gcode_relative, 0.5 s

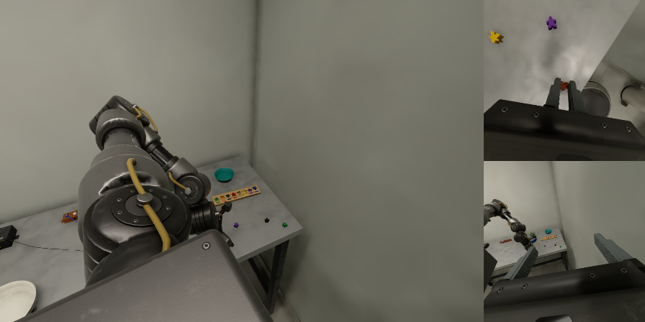R 421 -74 446, 28 94 -20, 96 -27 9, 110. L 247 452 20, 27 6 -96, 23 -97 0, 16. Camera 95 75 674, 41 69 -60, 86 -51 0

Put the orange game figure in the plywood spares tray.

T2 G91 G1 X0.5 Y-0.2 Z15.0 A0.0 B0.0 C0.0 S13.5
